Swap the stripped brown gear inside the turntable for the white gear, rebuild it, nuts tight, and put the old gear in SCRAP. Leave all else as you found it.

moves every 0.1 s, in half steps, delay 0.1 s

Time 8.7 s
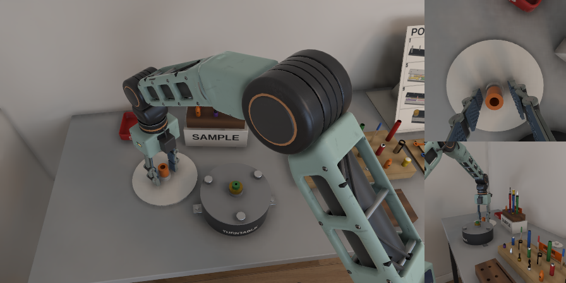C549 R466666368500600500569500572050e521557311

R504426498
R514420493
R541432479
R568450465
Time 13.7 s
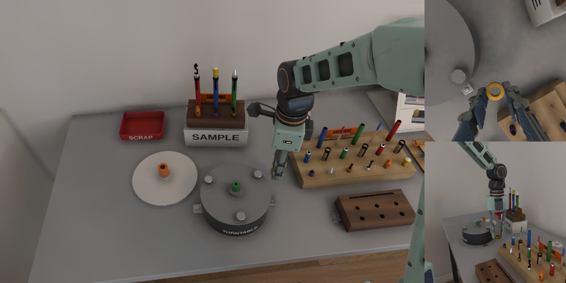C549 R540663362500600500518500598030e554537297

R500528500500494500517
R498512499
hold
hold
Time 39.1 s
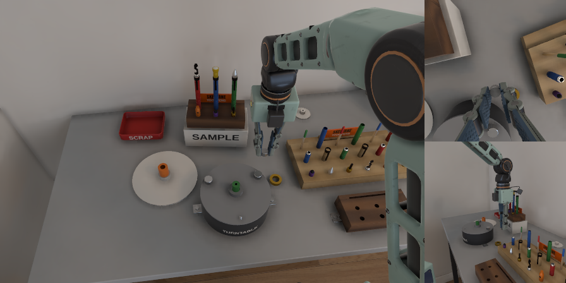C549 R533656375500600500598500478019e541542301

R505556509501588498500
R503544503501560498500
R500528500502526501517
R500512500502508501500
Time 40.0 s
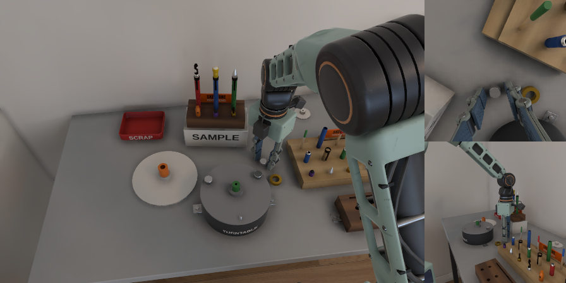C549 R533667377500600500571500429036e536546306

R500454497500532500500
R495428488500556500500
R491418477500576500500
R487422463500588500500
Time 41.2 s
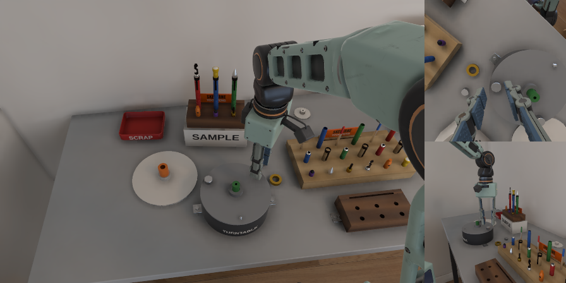C549 R525646355500600500448500415036e542534279

hold
R500512500
R499526502
R499530502
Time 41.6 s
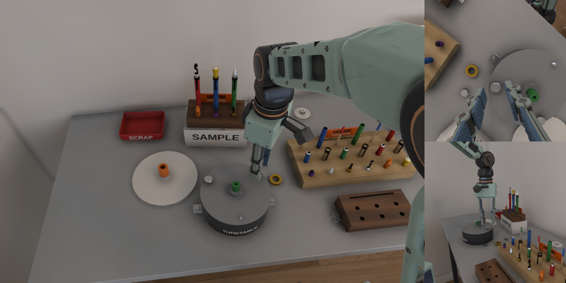C549 R526646355500600500448500415036e542534279

R500522500
R498512499
hold
R500500500
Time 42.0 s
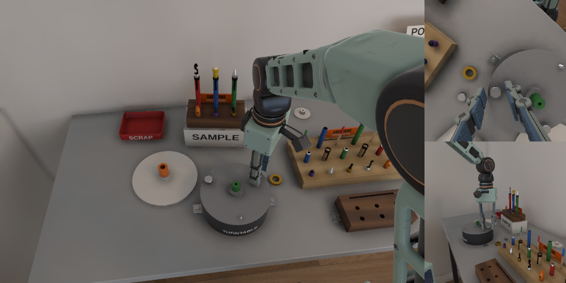C549 R525651355500600500448500414036e539535281

hold
R500500500500500500464
hold
hold
hold
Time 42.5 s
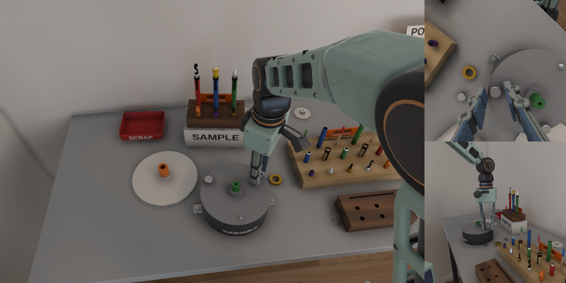C549 R525651355500600500448500414027e539535281

hold
hold
R500500500500492500500
R500500500501450498500
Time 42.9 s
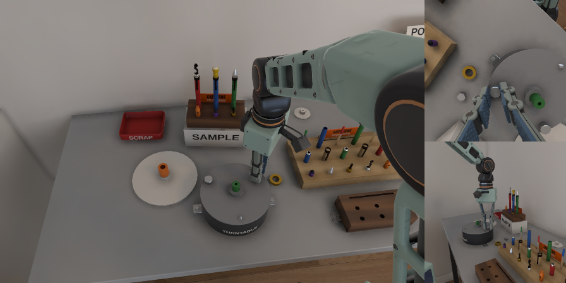C549 R525651355500600500448500415019e539535281

R500500500501406498500
R500500500500386500500
R500500500500382500500
R500500500500382500500
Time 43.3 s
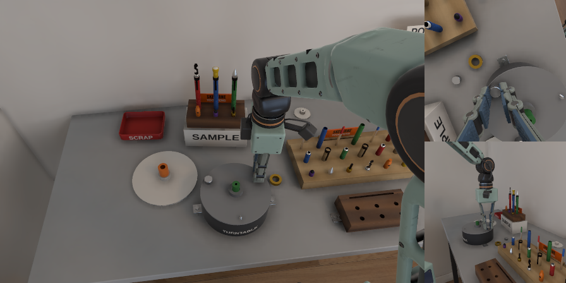C549 R525651355500600500504500400018e542535282

R500500500501382498500
R500500500501380498500
R500500500500382500500
R500500500500382500500
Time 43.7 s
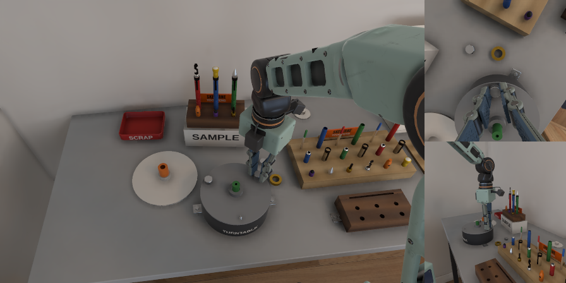C549 R525651355500600500581500441018e545534283

R500500500500380500500
R500500500500384500500
R500500500501382498500
R500500500501380498500
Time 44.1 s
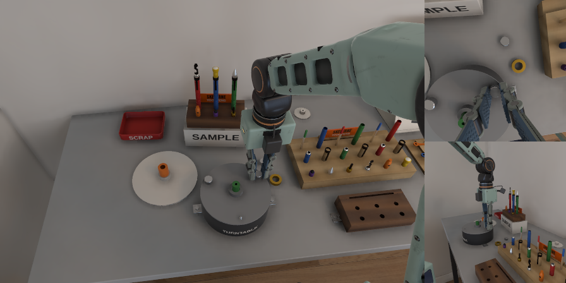C549 R525651355499600500597500525018e548534284

R500500500501380498500
R498500499501382498500
R498500499501382498500
R498500499501380498500
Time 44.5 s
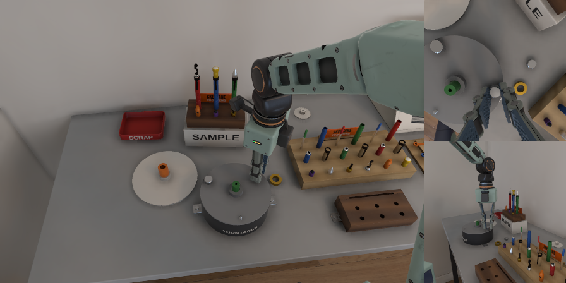C549 R525651355499600500541500591018e550534285

R498500499501382498500
R498500499500382500500
R498500499500380500500
R498500499500382500500
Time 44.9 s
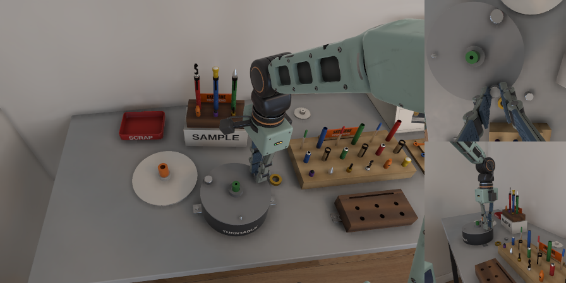C549 R525651355500600500454500589018e551534286

R498500499500392500510
R498500499500434500509
R500500500500490500500
R502500501500550500500
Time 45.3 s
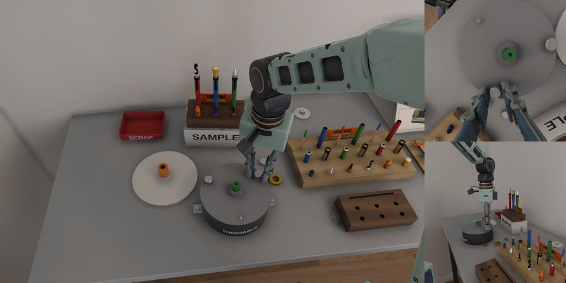C549 R525651355500600500407500535028e553534286

R502500501500596500500
R500500500500616500500
R500500500500618500500
R500500500500616500500
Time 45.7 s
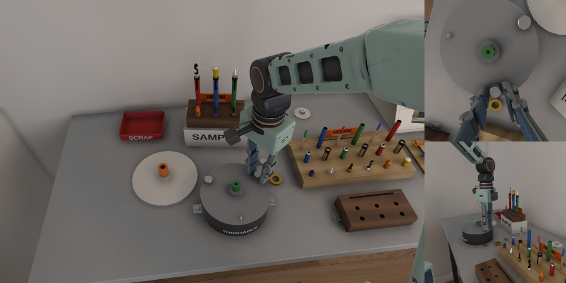C549 R525651355500600500442500582028e552534286

R500500500500616500500
R500500500500618500500
R500500500500616500500
R500500500500620500500
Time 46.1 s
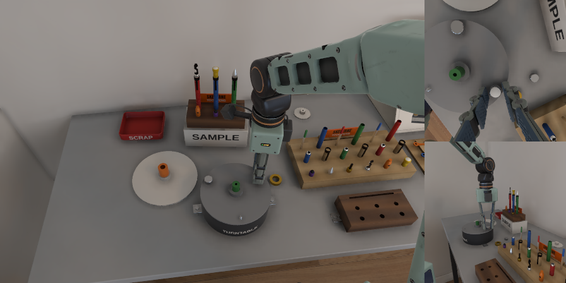C549 R525651355500600500526500597028e550534285

R500500500500618500500
R500500500500618500500e484500494
R500500500500616500500
R500500500502616501500
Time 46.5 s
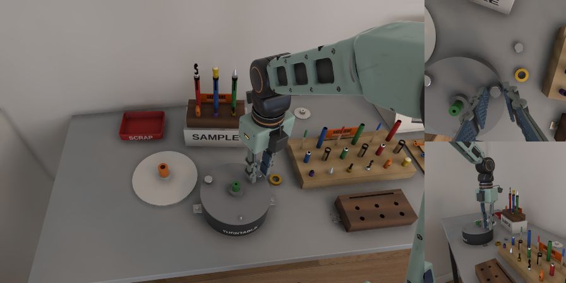C549 R525651355500600500592500540028e548534284

R502500501502616501500
R500500500499616502500
R500500500499618502500
R500500500500616500500
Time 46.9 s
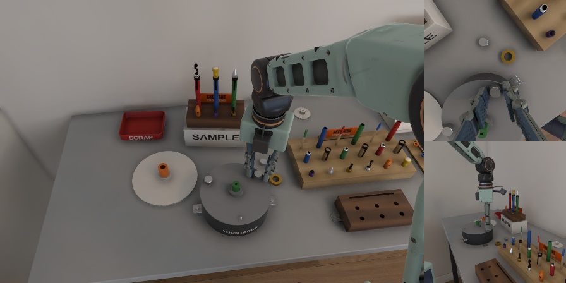C549 R525651355500600500589500454028e545534283

R498500499500618500500
R500500500500618500500
R502500501500616500500
R500500500500618500500
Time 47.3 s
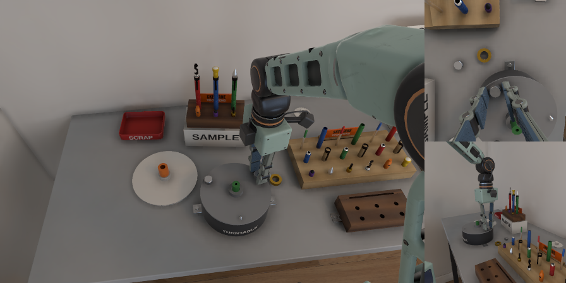C549 R525651355500600500510500400028e542535282

R500500500500610500487
R500500500500570500500
hold
hold
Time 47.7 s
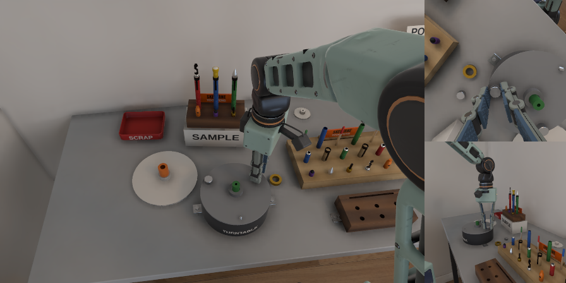C549 R525651355500600500449500414019e540535282

R500500500500492500500
R500500500500450500495
R500500500500404500500
R500500500500386500500
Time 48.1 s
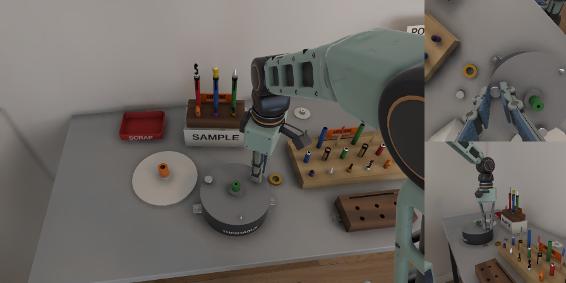C549 R525651355500600500472500404019e541535282

R500500500500384500500
R500500500500380500500
R500500500500380500500
R500500500500382500500
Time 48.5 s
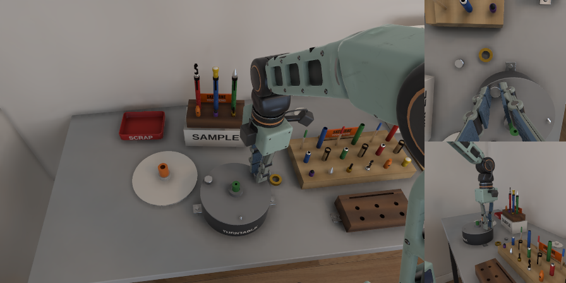C549 R525651355500600500547500412019e544534283

R500500500500384500500
R500500500500382500500
R500500500500380500500
R500500500500380500500
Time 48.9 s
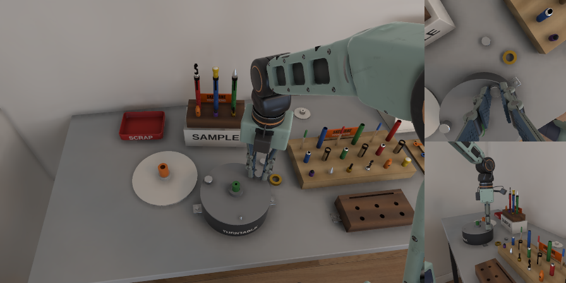C549 R525651355500600500598500481019e547534284

R500500500500384500500
R500500500500384500500
R498500499500380500500
R498500499500382500500
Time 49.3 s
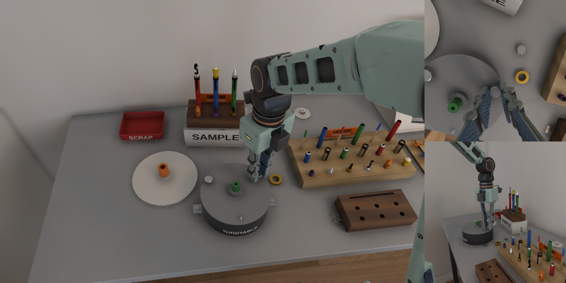C549 R525651355500600500568500573019e549534285

R500500500500380500500
R500500500500382500500
R498498499501384498500
R498498499503382500500
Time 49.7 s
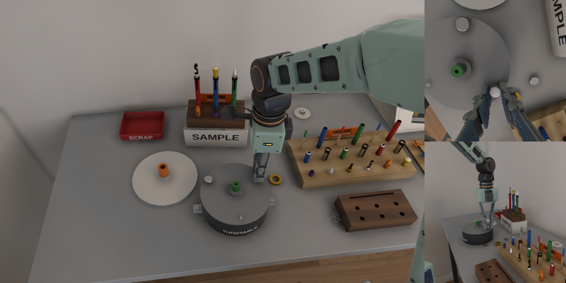C549 R525651355500600499497501600019e551534286

R500498500500380500500
R500498500500380500500
R500498500500392500500
R498498499500430500500
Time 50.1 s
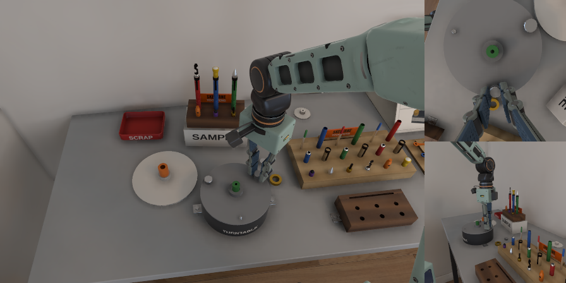C549 R525651355500600500420500560019e552534286

R498500499500474500500
hold
hold
R500500500500504500510
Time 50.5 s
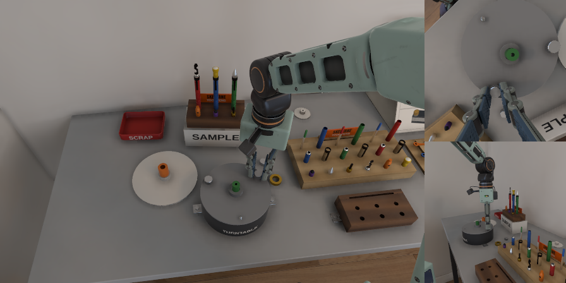C549 R525651355500600500405500533019e553534286

R500500500500516500508
R500500500500554500500
R500500500499596502500
R500500500499614502500
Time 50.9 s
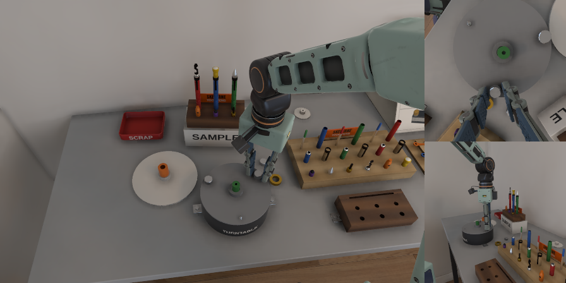C549 R525651355500600500426500567027e552534286

R500500500500616500500e485502493
R500500500500616500500
R500500500500616500500
R502500501500620500500
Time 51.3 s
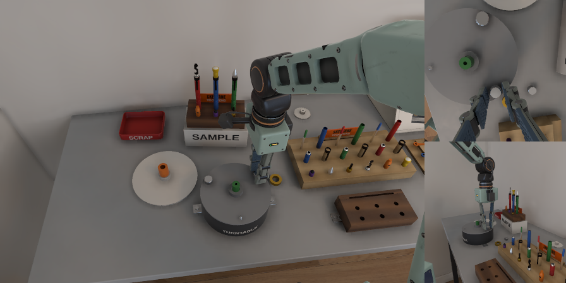C549 R525651355500600500493500600027e550534285

R500500500500618500500
R500500500500616500500
R500500500499616502500
R500500500499616502500
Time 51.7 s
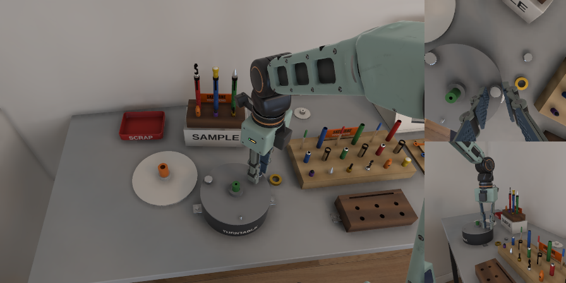C549 R525651355500600500574500568027e549534284

R500500500500618500500
R500500500500618500500
R500500500500618500500
R500500500500616500500
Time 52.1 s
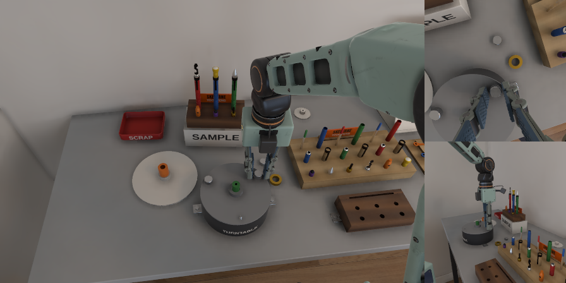C549 R525651355500600500599500486027e547534284

R500500500500618500500
R500500500499616502500
R500500500500618500500
R500500500500618500500
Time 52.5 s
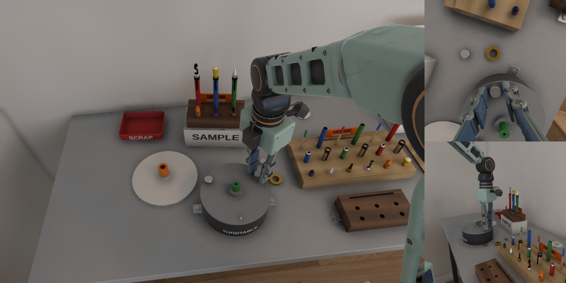C549 R525651355500600500541500409027e544535283

R500500500500616500500
R500500500502618501500
R500500500502608501488
R500500500500570500500
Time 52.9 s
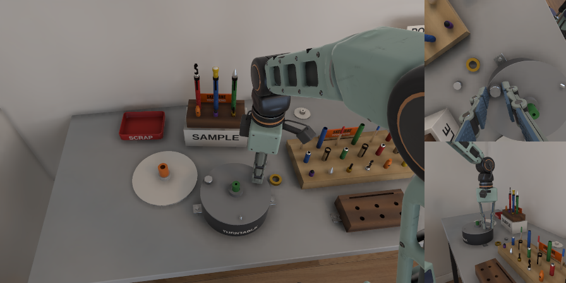C549 R525651355500600500458500409024e541535281

R500500500
R500500500500504500500
R500500500500492500500
R500500500500450500495
